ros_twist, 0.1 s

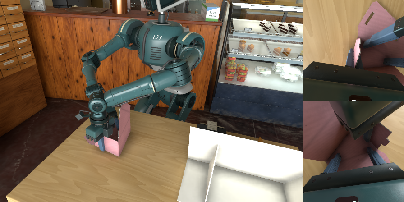R 511 181 17, 13 71 -69, 98 -18 0, 80. L 572 217 15, 0 1 -100, -96 -27 0, 2. Base. Camera 883 777 602, -62 -60 -51, -71 70 4

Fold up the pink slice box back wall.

right_twist: {linear: {x: 0.003, y: -0.023, z: 0.010}, angular: {x: -0.01, y: 0.06, z: -0.07}}
right_gripper: {position: 0.040}
left_twist: {linear: {x: 0.000, y: 0.000, z: 0.000}, angular: {x: 0.00, y: 0.00, z: 0.00}}
left_gripper: {position: 0.004}
cmd_vel: {linear: {x: 0.000, y: 0.000}, angular: {z: 0.00}}
